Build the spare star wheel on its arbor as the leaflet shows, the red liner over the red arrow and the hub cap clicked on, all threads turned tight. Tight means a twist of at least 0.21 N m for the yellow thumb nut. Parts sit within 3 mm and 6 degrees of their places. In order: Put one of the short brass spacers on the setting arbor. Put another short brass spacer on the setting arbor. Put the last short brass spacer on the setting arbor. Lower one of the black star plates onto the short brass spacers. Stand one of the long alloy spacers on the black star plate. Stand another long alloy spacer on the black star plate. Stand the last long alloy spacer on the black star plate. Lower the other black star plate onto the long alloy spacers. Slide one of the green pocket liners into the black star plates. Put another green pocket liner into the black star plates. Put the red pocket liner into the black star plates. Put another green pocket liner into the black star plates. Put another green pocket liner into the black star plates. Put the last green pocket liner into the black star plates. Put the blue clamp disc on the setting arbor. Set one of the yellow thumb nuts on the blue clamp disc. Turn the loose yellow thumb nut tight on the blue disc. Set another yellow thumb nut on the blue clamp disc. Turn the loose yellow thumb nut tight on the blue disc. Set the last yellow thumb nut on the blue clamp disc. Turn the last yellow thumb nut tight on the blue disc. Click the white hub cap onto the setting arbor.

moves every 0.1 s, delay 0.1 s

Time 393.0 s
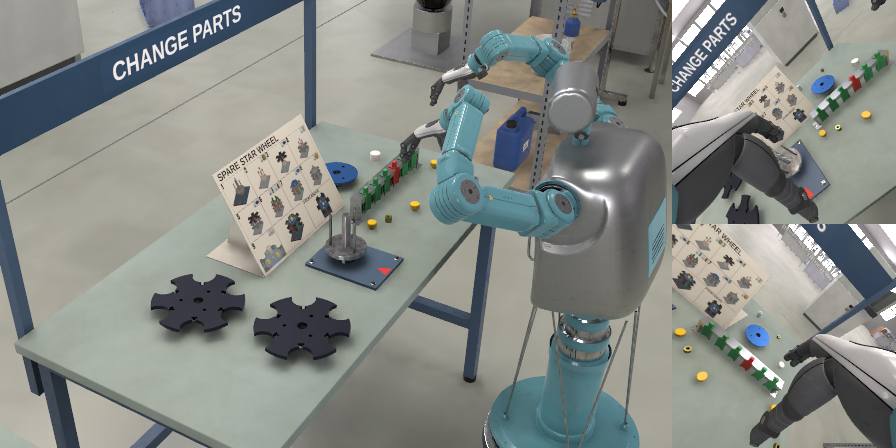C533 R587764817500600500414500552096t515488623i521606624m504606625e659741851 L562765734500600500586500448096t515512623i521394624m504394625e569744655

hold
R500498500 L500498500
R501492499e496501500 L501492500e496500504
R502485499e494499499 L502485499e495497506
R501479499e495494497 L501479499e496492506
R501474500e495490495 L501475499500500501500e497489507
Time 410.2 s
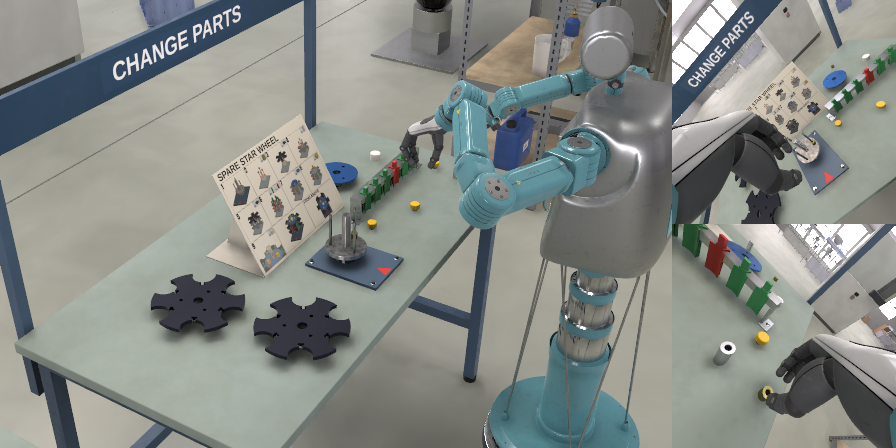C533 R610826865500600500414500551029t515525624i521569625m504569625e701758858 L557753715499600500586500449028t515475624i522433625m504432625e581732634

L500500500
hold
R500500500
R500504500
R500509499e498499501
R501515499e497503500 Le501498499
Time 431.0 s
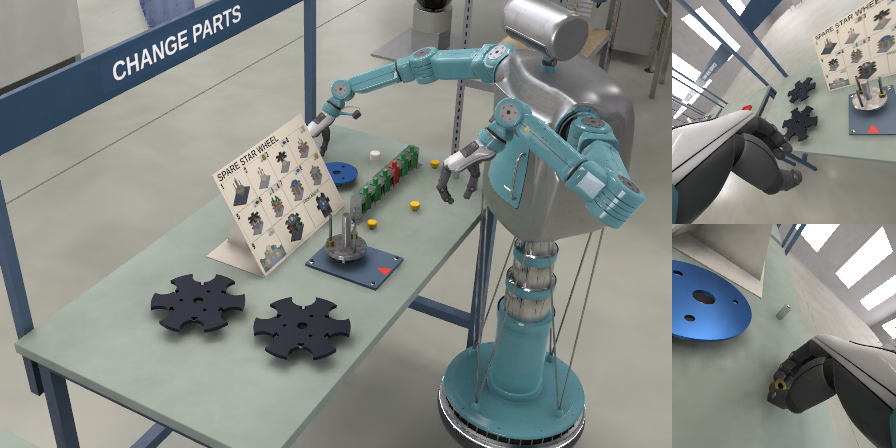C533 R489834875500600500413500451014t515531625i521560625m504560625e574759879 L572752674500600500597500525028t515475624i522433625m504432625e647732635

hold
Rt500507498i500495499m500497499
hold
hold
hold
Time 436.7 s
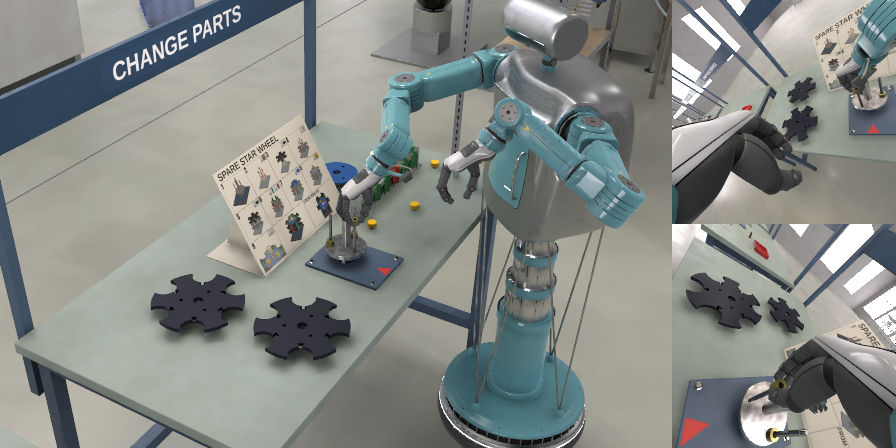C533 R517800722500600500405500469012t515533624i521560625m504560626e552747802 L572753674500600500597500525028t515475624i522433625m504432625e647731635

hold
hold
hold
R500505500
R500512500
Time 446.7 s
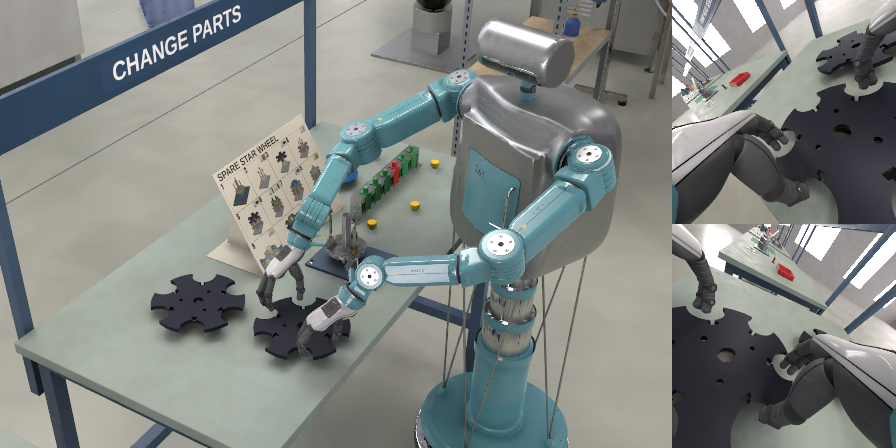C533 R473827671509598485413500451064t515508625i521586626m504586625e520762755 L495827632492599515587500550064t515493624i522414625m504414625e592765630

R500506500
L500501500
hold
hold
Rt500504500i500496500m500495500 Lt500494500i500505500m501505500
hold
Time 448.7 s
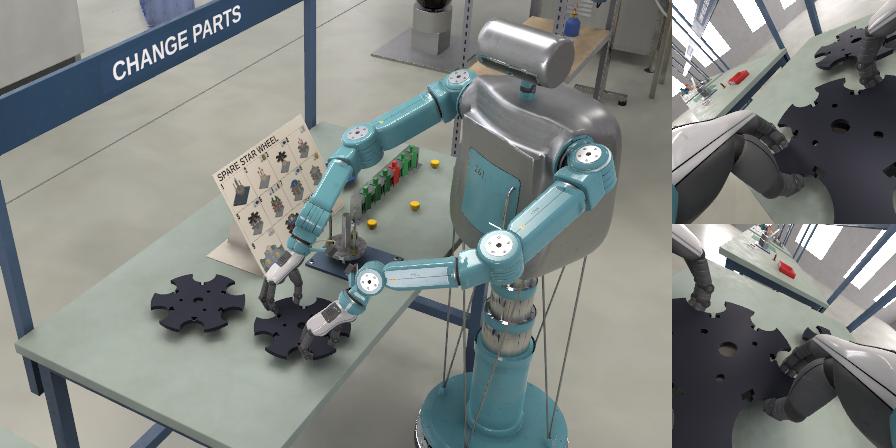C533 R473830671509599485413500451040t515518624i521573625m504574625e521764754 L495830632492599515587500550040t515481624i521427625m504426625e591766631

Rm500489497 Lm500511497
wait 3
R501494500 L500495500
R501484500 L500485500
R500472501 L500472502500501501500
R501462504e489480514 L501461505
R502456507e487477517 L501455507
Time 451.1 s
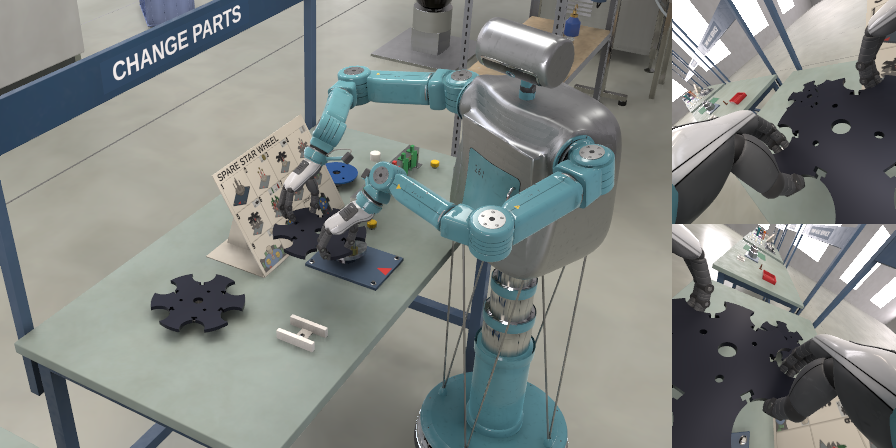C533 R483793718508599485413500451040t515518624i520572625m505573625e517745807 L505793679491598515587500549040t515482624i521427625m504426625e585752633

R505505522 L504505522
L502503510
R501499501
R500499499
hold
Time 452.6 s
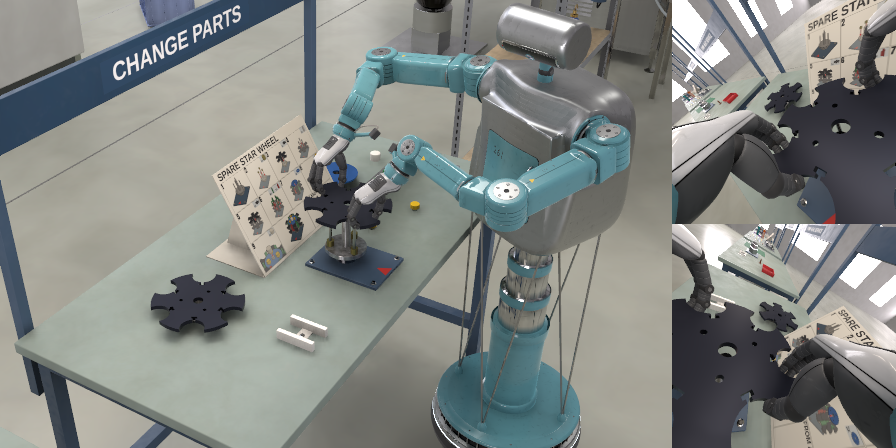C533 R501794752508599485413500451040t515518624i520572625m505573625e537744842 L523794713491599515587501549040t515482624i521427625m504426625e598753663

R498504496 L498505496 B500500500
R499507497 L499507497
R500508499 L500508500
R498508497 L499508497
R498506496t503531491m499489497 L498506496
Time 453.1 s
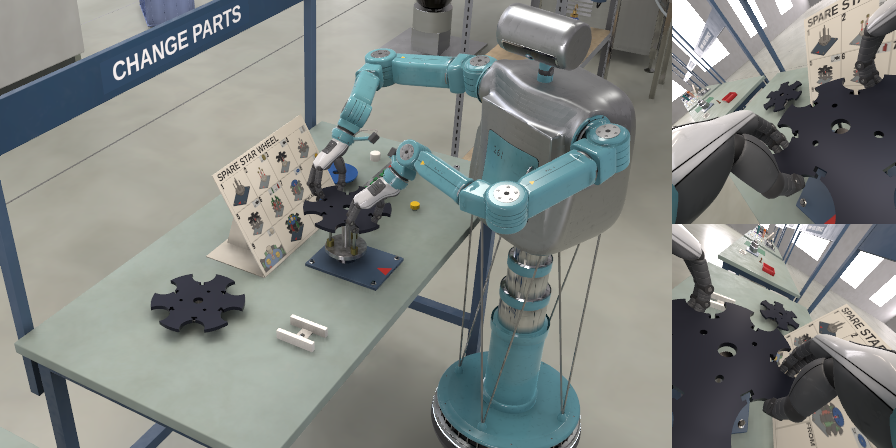C533 R500797751509599485413500451040t515518624i520572625m505573625e537746841 L522797712491599515587500549040t515482624i521427625m504426625e598755663

Lt501469491m500510497
hold
hold
hold
R500501501500499500500 L501501501500499500500
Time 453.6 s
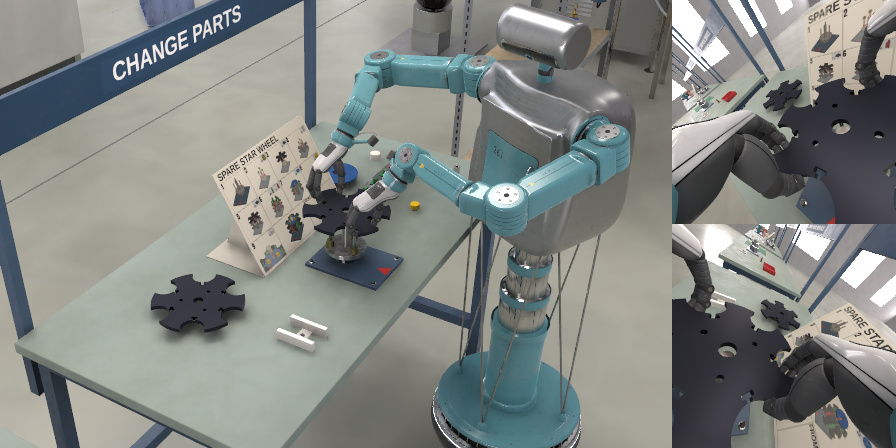C533 R500798750509599485413500451040t515518624i520573625m503573625e537746840 L521798711491598515587500549040t515482624i521427625m504426625e599755663

R500502503500499499500 L502501504
R500503503 L502502504
R500503501 L501503501500500499500
R500504500 L500504500
R500504500 L500504500
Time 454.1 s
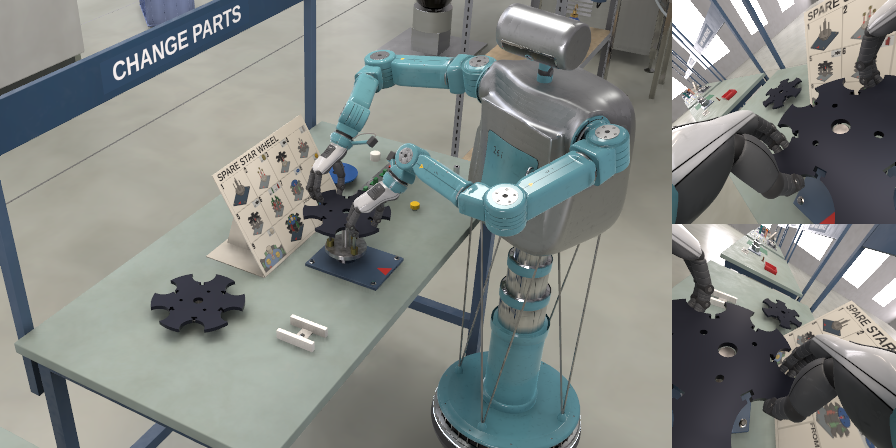C533 R500800751510598485414501450040t515518624i520573625m503573625e537747841 L522800712492599515586499550040t515482624i521427625m504426625e598756664

R500504500 L500505500
R500504500 L501504500
R500503500 L501503500
hold
hold
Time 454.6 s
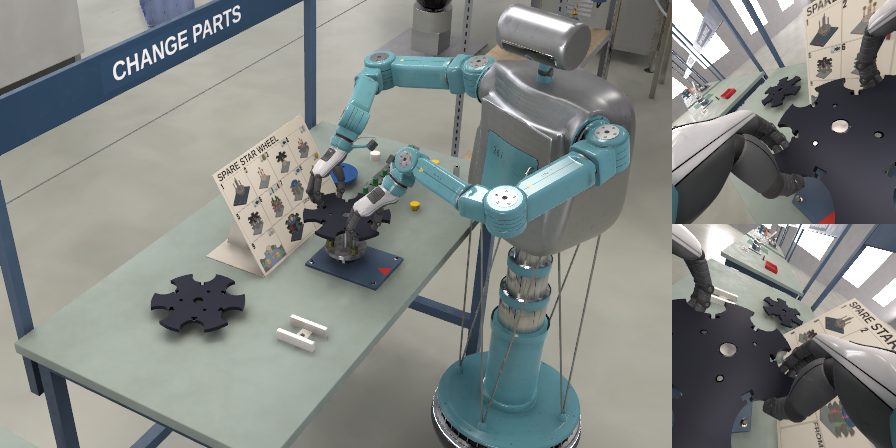C533 R500802751510598485414501450040t515518624i520573625m503573625e537747841 L522802712492599515586499550040t515481624i521427625m504426625e598757664

hold
R500504500 L500504500
R500509500 L500509500
R500516501 L500516501
R500520500 L500520500
R500523500 L501522500
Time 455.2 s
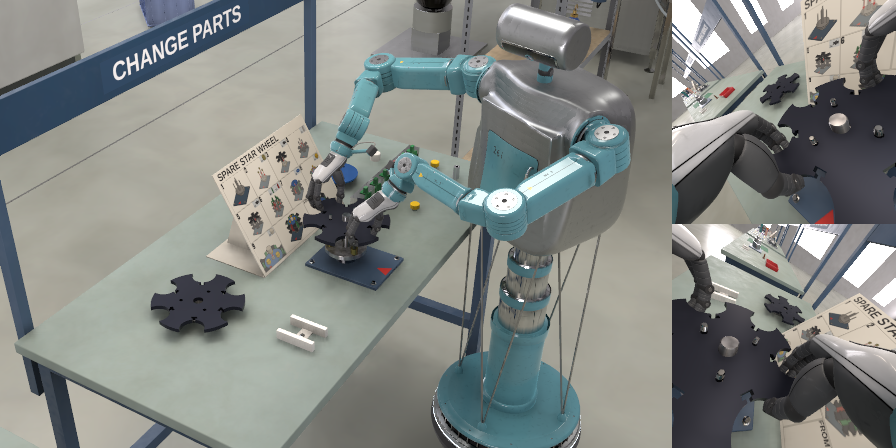C533 R500807751510598485414501450040t515518624i520573625m503573625e537749840 L522807712492599515586499550040t515481624i521427625m504426625e599760665

R501523500 L501522500e502508502
R501520500 L500520500e502507502
R500516500 L500518500e502507503
R500511501t502530491i501481495 L500512501e501505502
R500507500t501523495i501485497m500492498 L501507500t502477495i500514497m500508498
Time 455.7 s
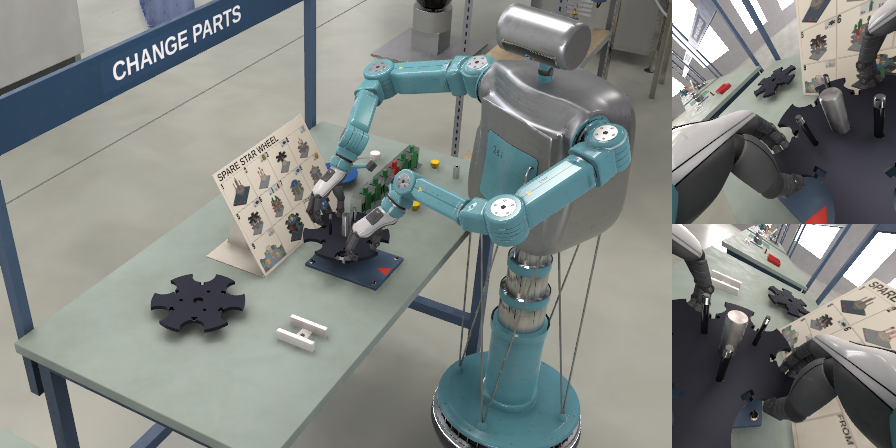C533 R500818751510598485414501450040t515518624i521573625m503573625e537754839 L522819712492599515586499550040t515481624i521427625m504426625e600765666

Rt500508499i500495499m500497499 L501503500t500492499i500505499m500503499
Rt500499500i499500500m500501500 Lt500501500i500499500m500499500
Rt500499500i499501500m500501500 Lt500501500i500499500m500499500
Rt500499500i500502500m500502500 Lt500501500i500499500m500498500
Rt500499500i500502500m500502500 Lt500502500i500498500m500498500
Rt500495500i500505500m500505500 Lt500506500i500495500m500494500
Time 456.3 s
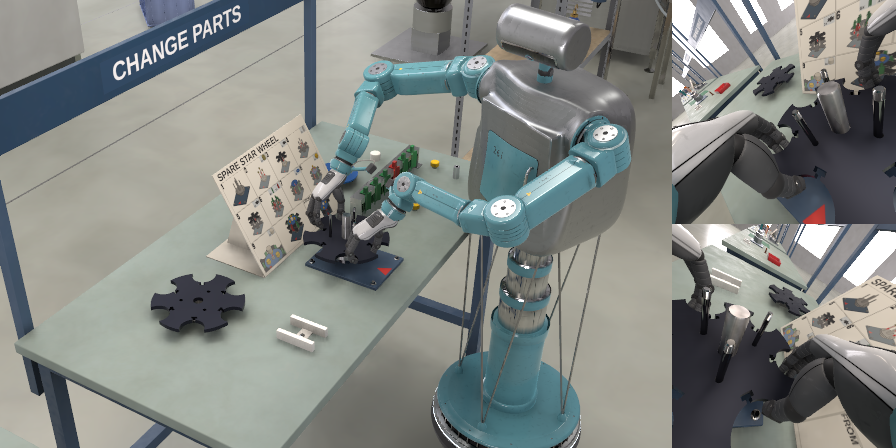C533 R500819751510598485413501450046t515515625i520575625m503576625e537755839 L522819712492599515587499550046t515484624i521424625m504423625e600765666

Rt500492500i500509500m500509500 Lt500508500i500490500m500492500
Rt500494500 Lt500506500i500493500m500494500
R500501500t500498500i501504500m501504500 Lt500502500
hold
hold
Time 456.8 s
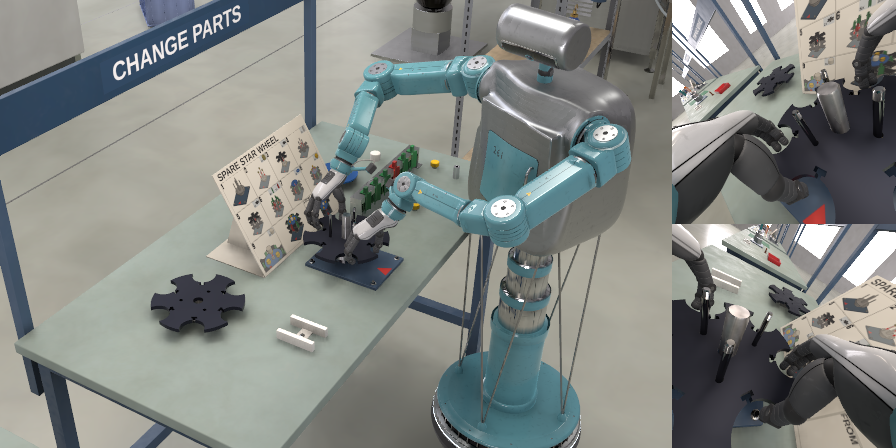C533 R500819751510598485413501450061t515509625i521584626m504584625e537755839 L522819712492599515587499550061t515491624i521416625m504416625e600765666

hold
R500488500 L500489500
R500475501t500503500i500498500m500497500 L501477499
R497464508t500508500i500492500m500491500 L506466494499500500500
R493458517501500501500t500512500i500488500m500488500e504478515 L513461487
R489457526t500511500i500488500m500489500e508475521 L522463479498500499500
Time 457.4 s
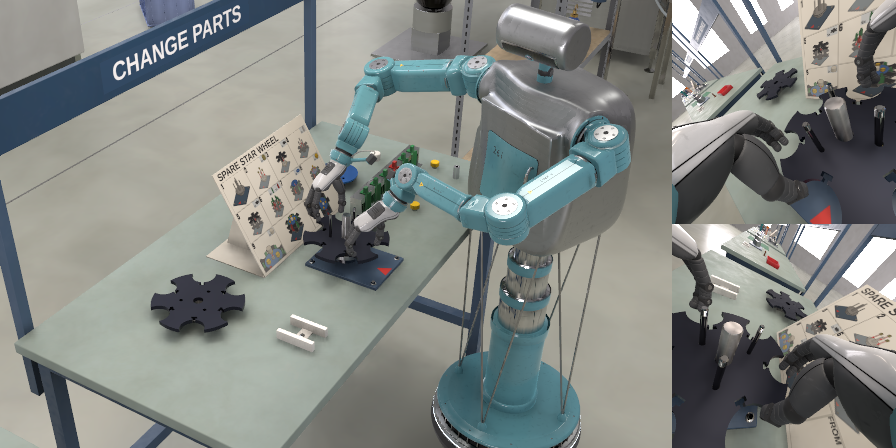C533 R499810752509598485413501450054t515512625i521581626m504581626e538751841 L523811711492599515587500550061t515491624i521415625m504416625e600762664

R487459532502500501500t500505500i500494500m500494500 L527466473497500498500
R485461535t500503500i500497500m500497500 L530468470497500498500e518480469
R485461534502500501500t500501499i500498499 L530469470497500498500
R485462535502500501500t501508498i500494499m500497499 L531470469498500498500
R485461535502500501500t500502500i500499500m500499500 L531470469498500498500
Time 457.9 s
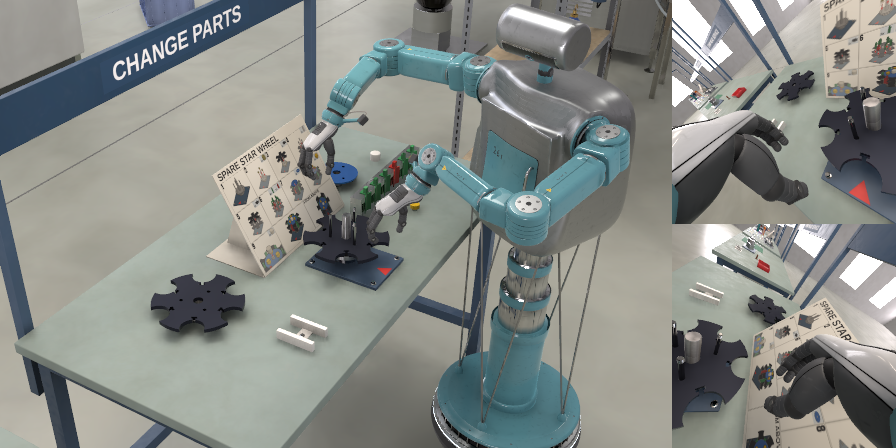C533 R492789769507599488413500450033t515522625i521570625m504570626e543741852 L537793697493599510587501550061t515491624i521415625m504416625e609752648

R485461535502500501500t500506499i500497499m500498499 L532472468498500498500
R485462535502500501500t499498500i500503500m500501500 L533474468498500498500e532483475
R484467537t500498500 L533474468e535482476
R483473539501500501500t500497501i500503501 L534475468499500499500
R482482543 L534476467
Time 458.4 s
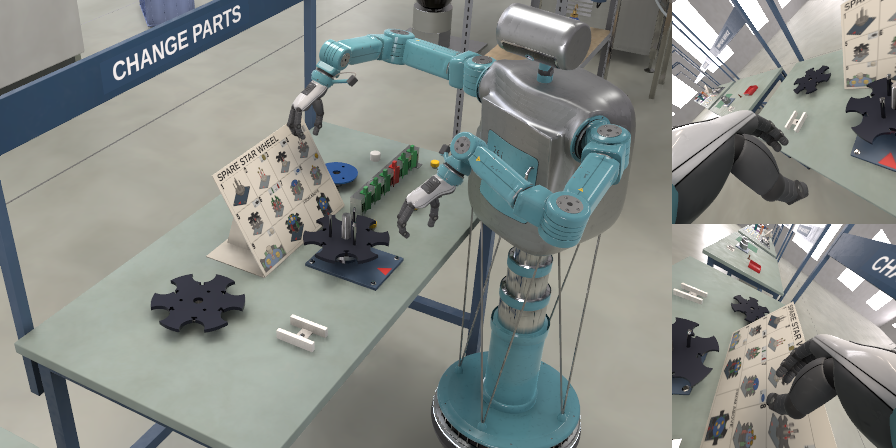C533 R484769788506599491413500450029t515525624i521568625m504569625e549736858 L554778680495600507587501550061t515491624i521415625m504416625e625744634

R480489546501501500500 L534475467499501499500
R479495548501501500500 L534475468499501498500
R479499549 L534475468499500498500
R479501550 L533475468
R479501550 L533476468498500499500
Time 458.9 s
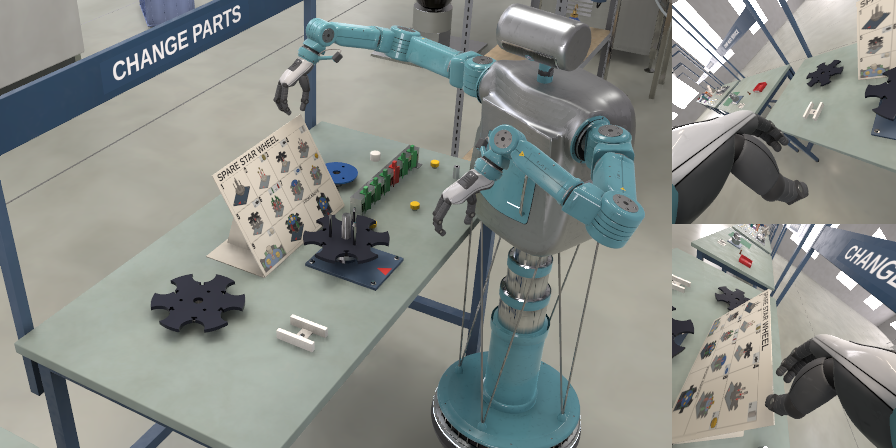C533 R474763812505600492413500450031t515524624i521570625m504569625e553735862 L572765663497600506587500549061t515491624i521415625m504416625e648738626

R480503548501500501500 L535477468
R481507544 L534479469498500498500
R485517535502500501500 L530485474497500498500
R489528524 L523491480496500498500
R494541513502500501500 L513496489
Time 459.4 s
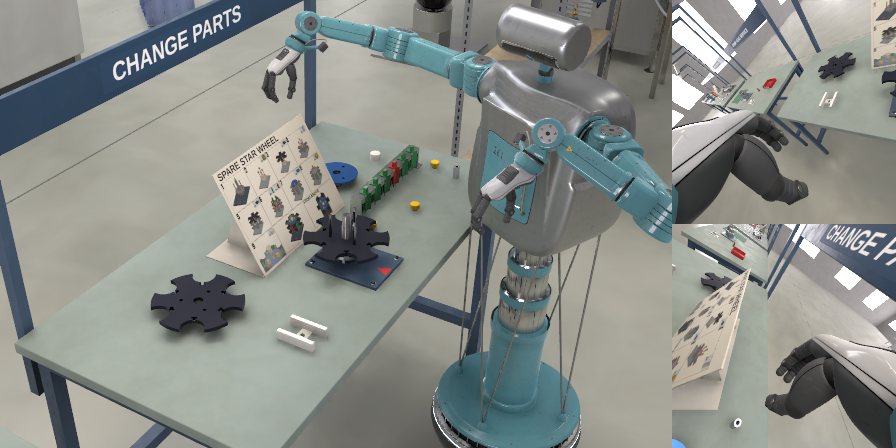C533 R464767836504600492413500450031t515524624i521570625m504569625e551735860 L590753646498600502587500549061t515491624i521415625m504416625e671734625

R498549505502500501500
R500553500503500502500 L500500500
R500554499
R500555500502501501500e499507499
R500555500502501501500 Le502497500
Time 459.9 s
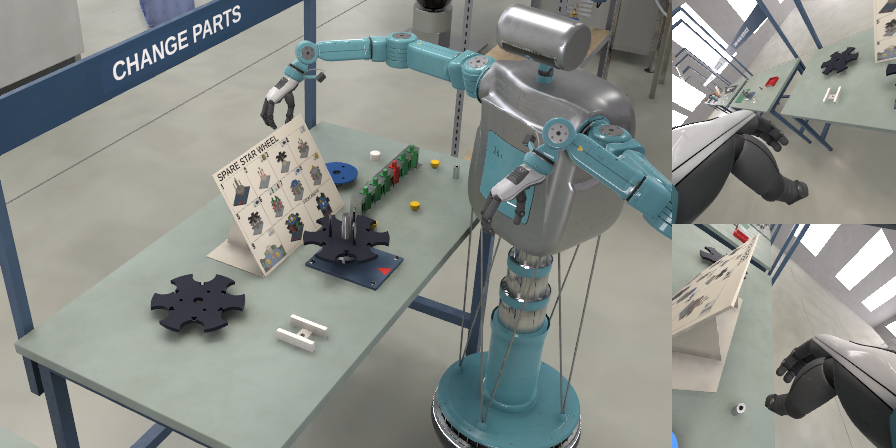C533 R463792839502600496413500450031t515524624i521570625m504569625e552740861 L593752644500600500587501549061t515491624i521415625m504416625e675733626

R500553500502500502500
R501553500
R500543500501500501500
R500530499501500501500
R500515500501500501500
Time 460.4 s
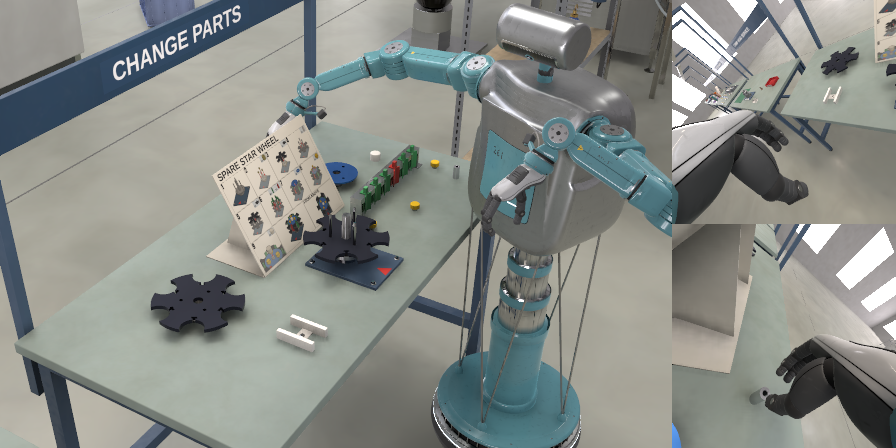C533 R463819840501600499413500450031t515524624i521570625m504569625e549747857 L593752644500600500587501549061t515491624i521415625m504416625e675733626

R500505500
hold
hold
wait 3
R500499499
hold
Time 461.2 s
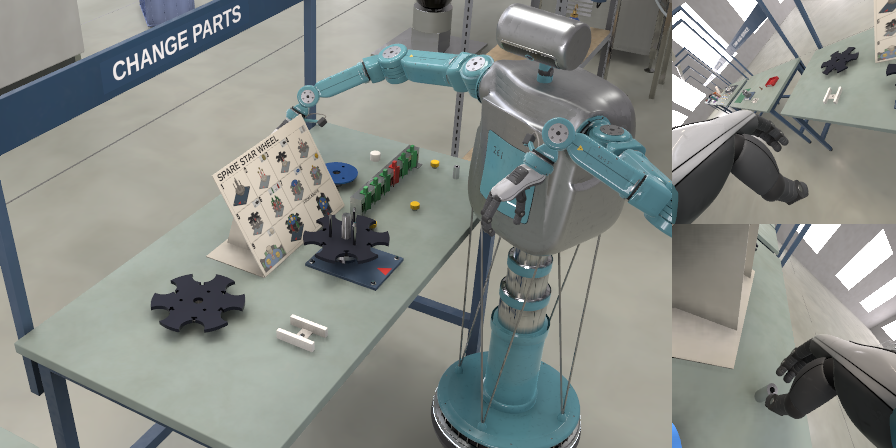C533 R463823840500600500413500450031t515524624i521570625m504569625e548749856 L593752644500600500587501549061t515491624i521415625m504416625e675733626

hold
hold
R500504501
R500509501
R500515500
R501520499
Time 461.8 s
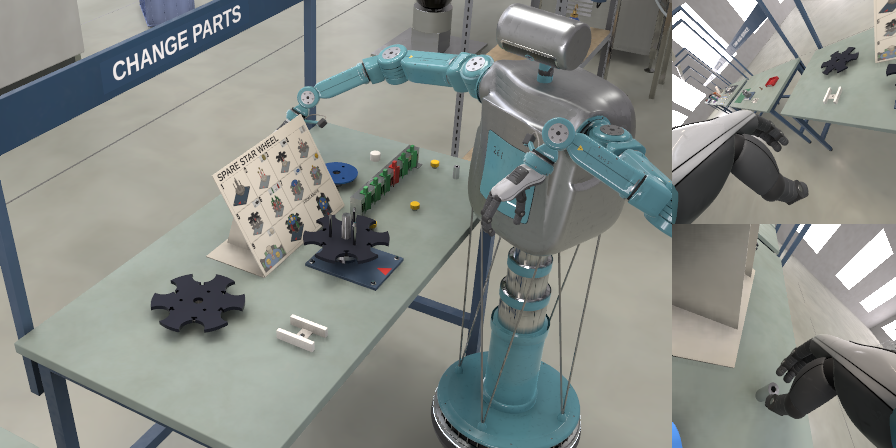C533 R463825840500600500413500450031t515524624i521570625m504569625e548749856 L593752644500600500587501549061t515491624i521415625m504416625e675733626

R501518500
R500512500
R500505501
hold
R500500500
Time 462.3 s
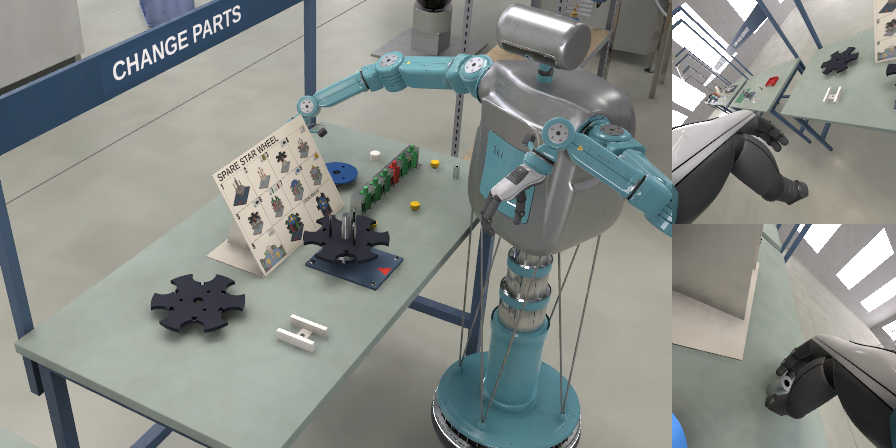C533 R463832839500600500413500450031t515524624i521570625m504569625e547754853 L593752644500600500587501549061t515491624i521415625m504416625e675733626

hold
Rt500504500i500497500m500498500
Rt500506500i500495500m500496500
Ri500495500m500496500
Rt500505500i500495500m500495500
Rt500504500i500495500m500495500
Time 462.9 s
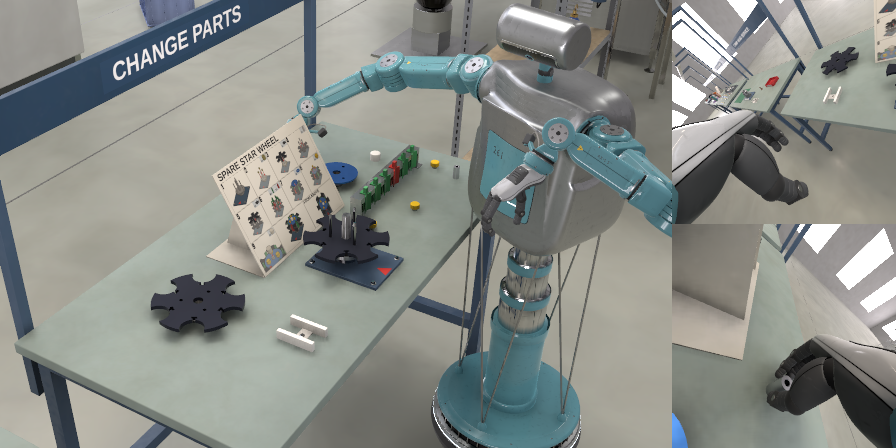C533 R463832840500600500413500450021t515529624i521565625m504566625e547754853 L593752644500600500587501549061t515491624i521415625m504416625e675733626

Rt500504500i500495500m500495500
Rt499500500m500495500
Rt500499500i500500499m500495500
Rt500503499i500497499m499500500
Rt501509498i500495499
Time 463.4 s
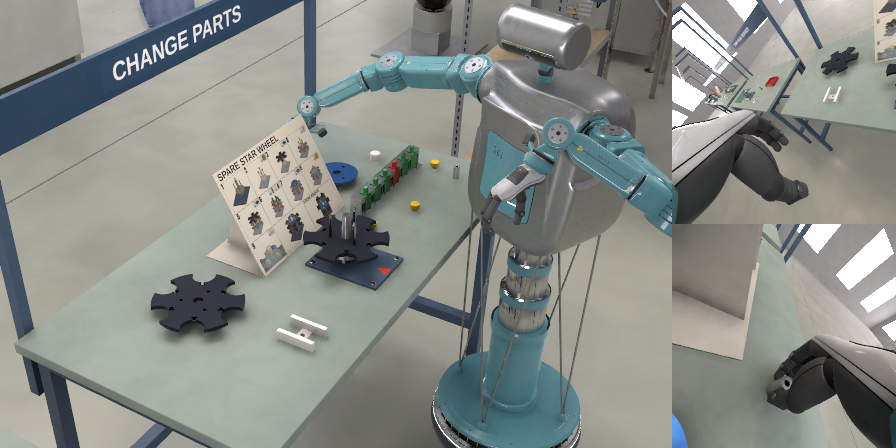C533 R463832839500600500413500450015t515530625i521561625m504559626e547754853 L593752644500600500587501549061t515491624i521415625m504416625e675733626

Rt501512497i499493499m500500499
Rt501509497i499494498m501498498
Rt500508498i499493498m501496499
hold
Rm500497499
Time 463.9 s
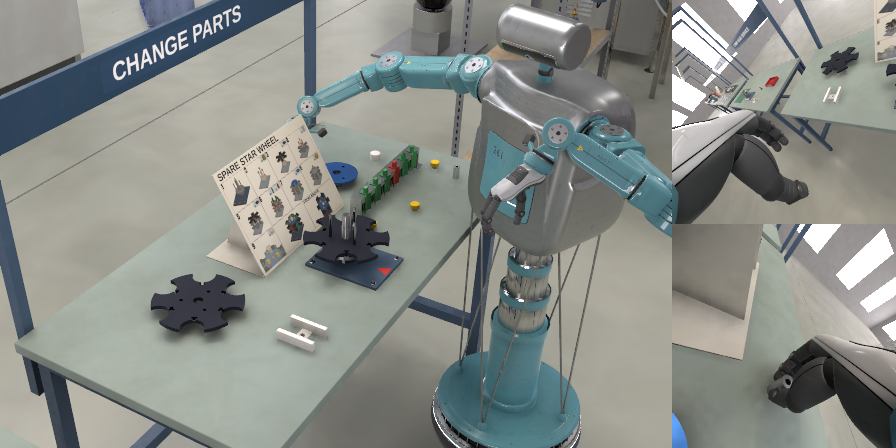C533 R463832840500600500413500450012t515533624i521560626m504560625e547754853 L593752644500600500587501549061t515491624i521415625m504416625e675733626

hold
hold
hold
R500498500
R500488500
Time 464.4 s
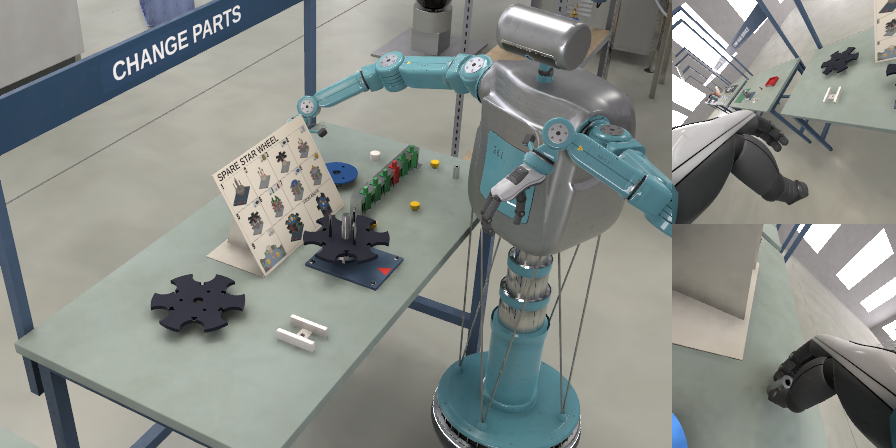C533 R463832839500600500413500450012t515533624i521559626m504560625e547754853 L593752644500600500587501549061t515491624i521415625m504416625e675733626

R500475499
R499461497
R499451493
R498447490
R497448488
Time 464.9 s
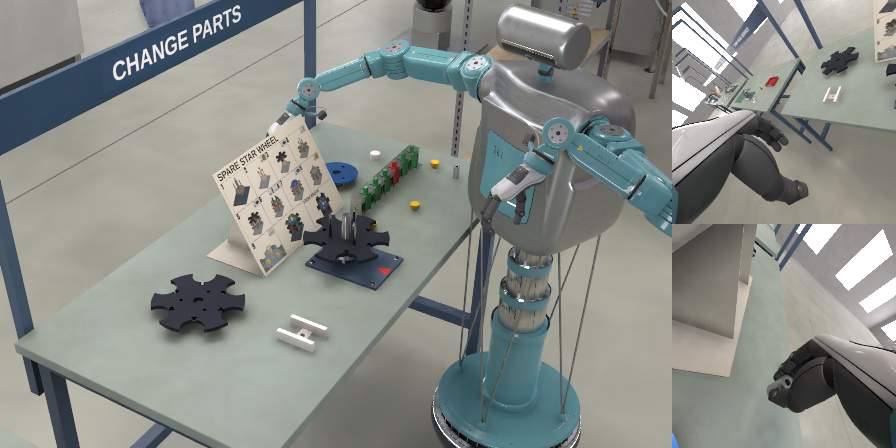C533 R462814837500600500413500450012t515533624i521559626m504560625e550746858 L593752644500600500587501549061t515491624i521415625m504416625e675733626

R496448488
R496448488
R497448488
R497448487
R497448487e492487494
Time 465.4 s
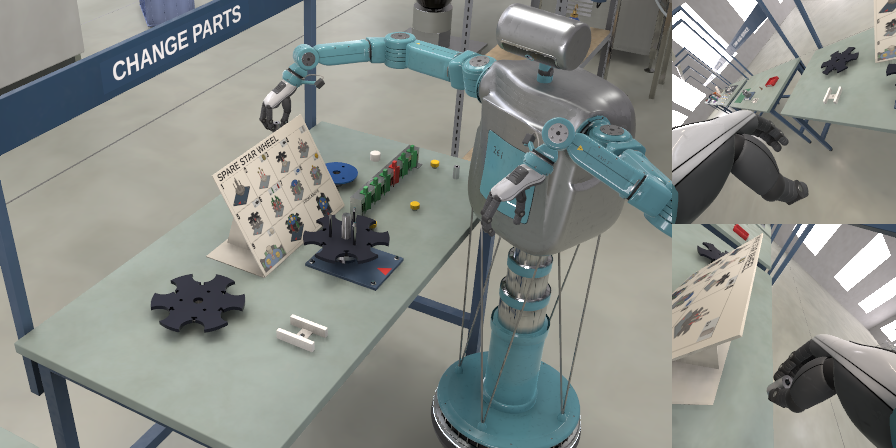C533 R461786831500600500413500451012t515533624i521559626m504560625e551739860 L593752644500600500587501549061t515491624i521415625m504416625e675733626

R497449487
R498451486
R501457482500499499500
R508470473500496500500
R515486463500494500500
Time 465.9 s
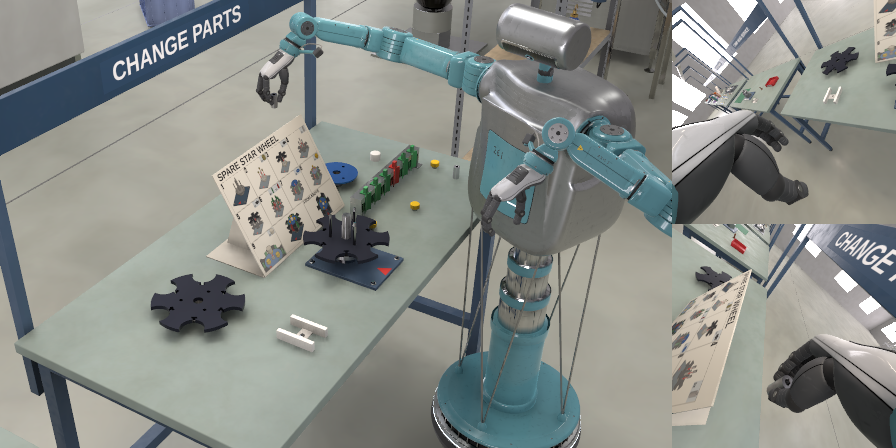C533 R460761823500600500414500450012t515533624i521559626m504560625e546733855 L593752644500600500587501549061t515491624i521415625m504416625e675733626

R521499457500493500500
R523508455500493500500t500510497i500493497
R525513455500492500500t501511497i499492497
R526515455500492499500t501512497i499492497m500497499
R526516456500492499500
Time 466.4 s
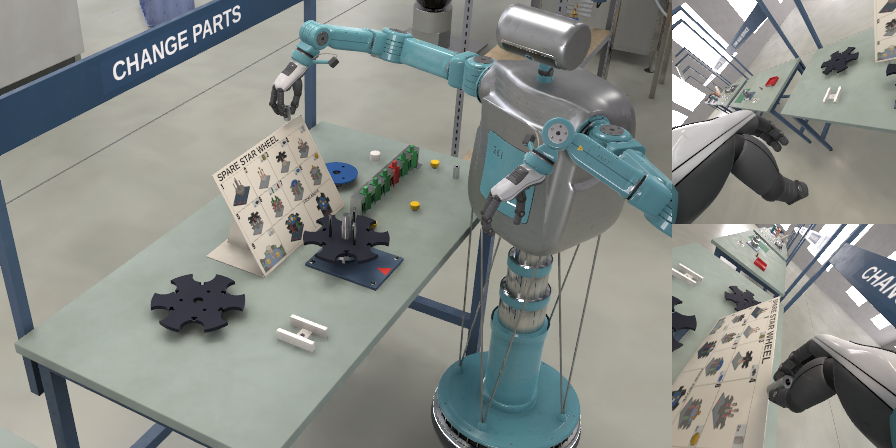C533 R472763800500600501421500439012t515533624i521559625m504560625e546734855 L593752644500600500587501549061t515491624i521415625m504416625e675733626

R526516456500492500500e496500496
R526516455499493500500
R526515456499493500500
R526516456500492499500
R525515456500492499500t501509497i500493498
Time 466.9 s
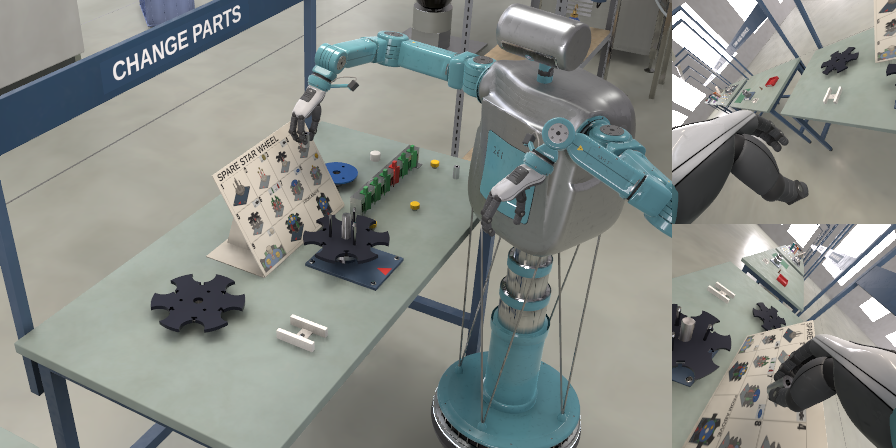C533 R486771776500600501430500428011t515533625i521559625m504560625e544735852 L593752644500600500587501549061t515491624i521415625m504416625e675733626

R525515456500492500500
R526515456499492500500t501508498i500494498
R526516456499492500500e487503478
R525516456500493500500
R526515456500493500500
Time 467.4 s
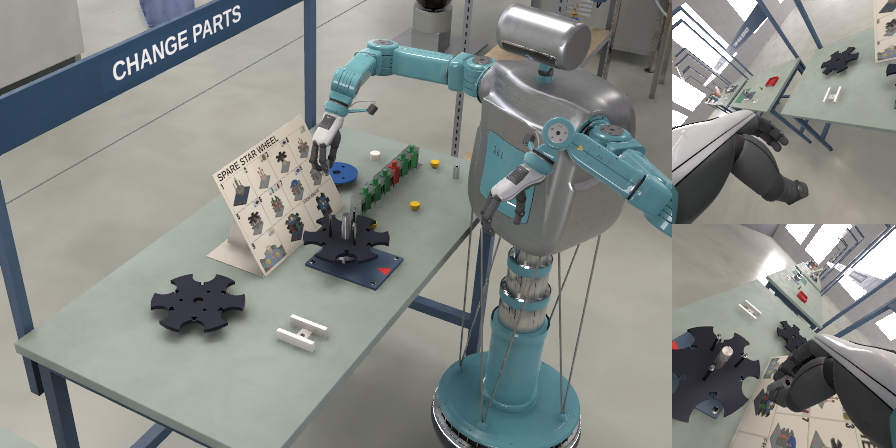C533 R499780753500600501441500419012t515533625i522559625m504560625e537738842 L593752644500600500587501549061t515491624i521415625m504416625e675733626

R526515456500492500500
R526515456500492500500
R525516456500493500500
R523516460499493500500e492506467
R520517466499494500500
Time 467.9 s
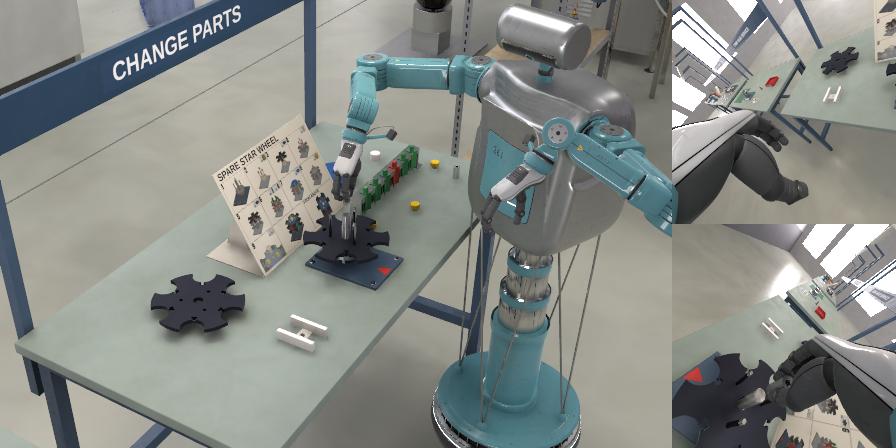C533 R513788729500600501453501412012t515533625i522559625m504560625e530742825 L593752644500600500587501549061t515491624i521415625m504416625e675733626

R512516480
R505515493500499500500
R500508500
hold
hold
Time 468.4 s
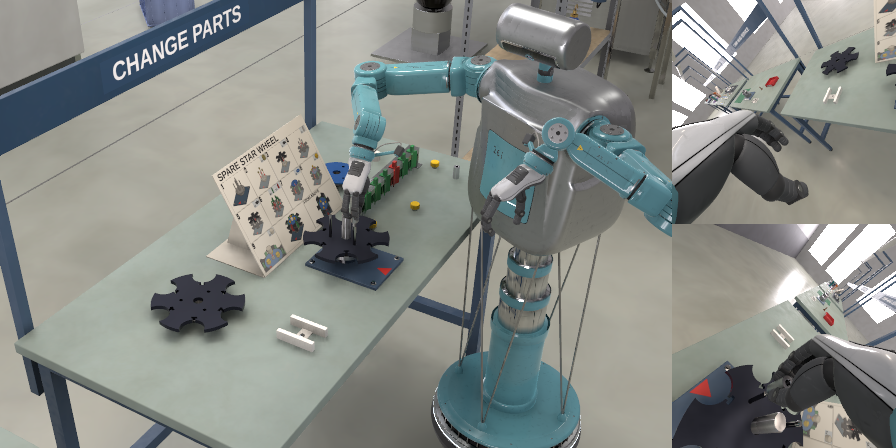C533 R517795722500600501457501410012t515533625i522559625m504560625e528745816 L593752644500600500587501549061t515491624i521415625m504416625e675733626

hold
R500500501
R500501501
R500502501
R500503501
R500504500
